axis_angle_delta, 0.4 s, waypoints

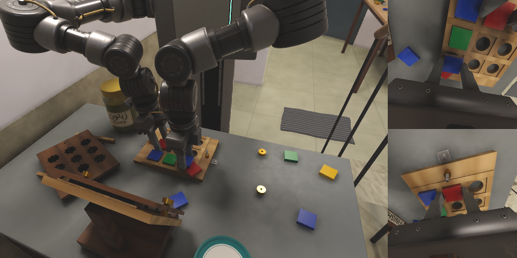R 430 -105 33, 4 19 -98, -98 19 0, 42. L 502 -12 46, 1 1 -100, -98 19 -1, 37. Base. Camera 913 101 517, -75 -15 -65, -17 98 -4

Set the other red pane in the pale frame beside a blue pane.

right position: 1.3 -1.8 5.0; rotation: -0.85 -0.52 -0.08 0.5; gripper: 4.2
left position: -5.3 1.1 1.0; rotation: -0.91 -0.36 -0.22 0.2; gripper: 2.7
base: 0.0 0.0 0.1
